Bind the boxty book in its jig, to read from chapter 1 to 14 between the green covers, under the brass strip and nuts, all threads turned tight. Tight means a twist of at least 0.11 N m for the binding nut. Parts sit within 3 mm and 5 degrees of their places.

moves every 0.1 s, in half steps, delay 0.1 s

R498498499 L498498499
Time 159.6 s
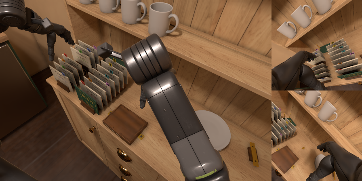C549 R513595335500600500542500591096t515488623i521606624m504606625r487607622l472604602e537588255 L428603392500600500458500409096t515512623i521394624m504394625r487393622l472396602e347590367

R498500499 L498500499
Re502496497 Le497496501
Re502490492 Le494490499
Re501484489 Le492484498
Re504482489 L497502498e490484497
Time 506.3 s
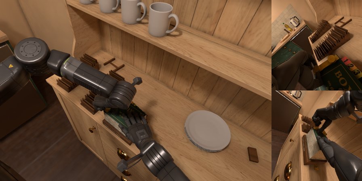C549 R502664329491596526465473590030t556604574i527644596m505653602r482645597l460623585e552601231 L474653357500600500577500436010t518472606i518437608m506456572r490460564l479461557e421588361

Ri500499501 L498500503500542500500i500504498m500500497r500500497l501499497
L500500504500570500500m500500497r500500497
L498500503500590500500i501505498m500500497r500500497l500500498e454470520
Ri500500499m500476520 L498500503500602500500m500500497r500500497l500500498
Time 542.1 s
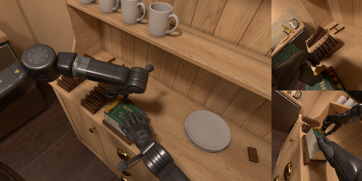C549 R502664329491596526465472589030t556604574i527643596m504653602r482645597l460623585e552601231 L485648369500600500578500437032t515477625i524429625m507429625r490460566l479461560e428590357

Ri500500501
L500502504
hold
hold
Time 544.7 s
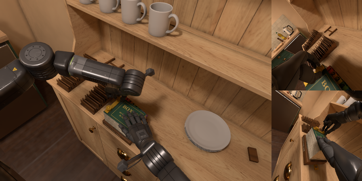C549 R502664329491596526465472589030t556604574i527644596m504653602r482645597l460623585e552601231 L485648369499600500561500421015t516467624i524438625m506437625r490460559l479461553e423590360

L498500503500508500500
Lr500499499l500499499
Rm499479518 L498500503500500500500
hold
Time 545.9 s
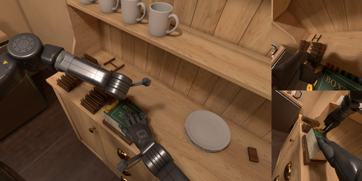C549 R502664329491596526465472589030t556604574i527644596m504653602r482645597l460623585e552601231 L485648368500600500527500404015t517468624i524438625m506438625r489458556l478458551e416585364

hold
L498500503500518500500
L498500503500534500500e478490511
Rm499479518 L498500503497542501500
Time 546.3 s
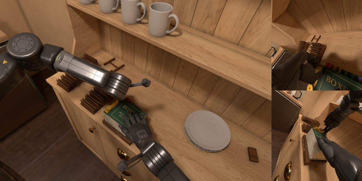C549 R502664329491596526465472589030t556604574i527644596m504653602r482645597l460623585e552601231 L485648368500600501519501402015t516468624i524438625m506437625r490457556l478458551e414585365

L498500503497542501500t499471487
L498500503500528500500
hold
hold
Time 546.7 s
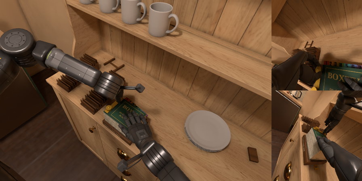C549 R502664329491596526465472589030t556604574i527644596m504653602r482645597l460623585e552601231 L485648368500600500495500400015t516467624i524438625m506437625r490457556l478458551e410584367

L498500503498516499500
L498500503498534499500e473494510
Rm499480518 L498500503500544500500
L498500503500542500500
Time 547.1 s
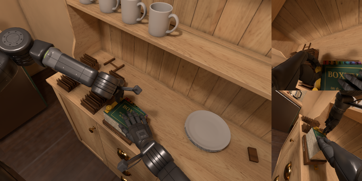C549 R502664329491596526465472589030t556604574i527644596m504653602r482645597l460623585e552601231 L485648368500600500480500402015t515468624i523438625m506437625r490457556l478458551e405583369

L498500503500526500500
hold
Rm500480518
Rm500480517
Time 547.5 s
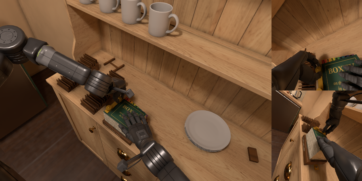C549 R502664329491596526465473590030t556604574i527644596m504654602r482645597l460623585e552601231 L485648368500600501465501406015t515467624i523438625m506437625r490457556l478458551e402583370

L498500503497504501500
Ri500499501r500499501 L498500503497518501500
Rm499479518 L498500503500534500500
L498500503500542500500
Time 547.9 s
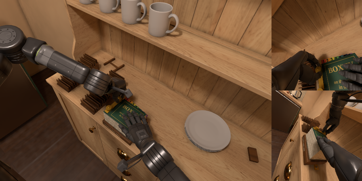C549 R502664329491596526465473590030t556604574i527644596m505654601r482645597l460623585e552601231 L485648368500600500454500411015t515468624i523438625m506437625r490457556l478458551e399584371

Ri500499501 L498500503500542500500e466504511
L500500504500528500500
hold
Ri500499501
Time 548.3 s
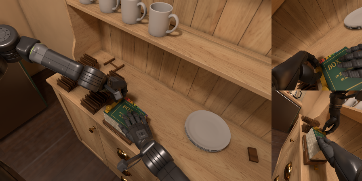C549 R502664329491596526465473590030t556604574i527644596m504653602r482645597l460623585e552601231 L485648368500600501437500422015t515468624i523438625m506437625r490457556l478458551e394584373

hold
L500500504498502499500t499471488m500514493
L498500503498518499500
L498500503499534502500
L498500503499542502500e471502507
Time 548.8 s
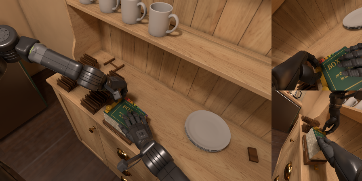C549 R502664329491596526465473590030t556604574i527644596m504654602r482645597l460623585e552601231 L485648368500600500431500427015t515468624i524438625m506437625r490457556l478458551e392585374

L500500504500540500500
L500500504498528499500
Ri499499502
hold
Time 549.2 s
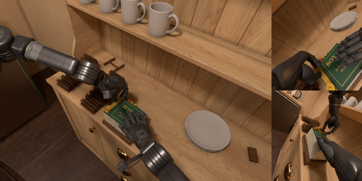C549 R502664329491596526465473590030t556604574i527644596m504654602r482645597l460623585e552601231 L485648369500600500416500445015t514468624i523439625m507437625r490457556l478458551e388586375

L498500503500500500500
Ri500497502
Ri500498501 Lt501471488
Ri500498502 L500500504500502500500
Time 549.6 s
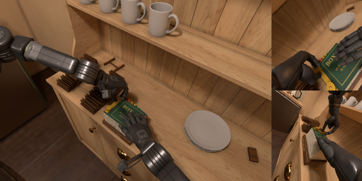C549 R502664329491596526465473589030t556604574i526643597m504653602r482645597l460623585e552601231 L485648369500600500416500445015t514468624i524439625m507437625r490457556l478458551e388586375

Ri500499502r500499501 L500500504500518500500
Ri500498502 L498500503500534500500
Rm500479518 L498500503500542500500
Ri500499501 L500500504500542500500
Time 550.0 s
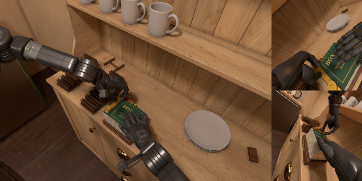C549 R502664329491596526465473590029t556604574i527643597m504653602r482645597l460623585e552601231 L484648369500600500409500459015t516468624i524438625m507437625r490457556l478458551e385588375

Ri500499501 L501500503498528499500
Ri500498502
Ri500499502 L499500502500502500500
Ri500498502
